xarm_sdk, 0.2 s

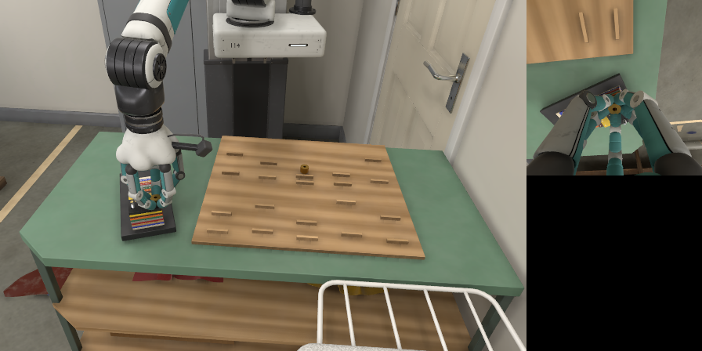R 715 -232 74, 0 0 -100, 35 -94 0, 14, tips 0 -14 146, 14 -7 147, 10 11 147, -7 13 146, -13 -4 147. Base. Camera 1319 -119 540, -81 12 -57, 12 99 3
arm.set_servo_cartesian([715.2, -231.9, 73.8, 179.9, 0.2, 20.6])
arm.set_gripper_position(74)
arm.move_thumb(0.0, -14.3, 146.5)
arm.move_index(13.6, -6.5, 146.7)
arm.move_middle(10.4, 11.2, 146.9)
arm.move_ring(-6.9, 13.3, 145.7)
arm.move_little(-13.4, -4.4, 146.7)
base.move(0.0, 0.0, 0.0)

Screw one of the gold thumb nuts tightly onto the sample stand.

arm.set_servo_cartesian([715.2, -231.6, 73.7, 179.9, 0.2, -5.4])
arm.set_gripper_position(0)
arm.move_thumb(0.0, 2.1, 136.8)
arm.move_index(-7.3, 5.4, 132.0)
arm.move_middle(-5.7, -6.7, 131.9)
arm.move_ring(1.0, -6.9, 132.7)
arm.move_little(9.8, 0.4, 131.7)
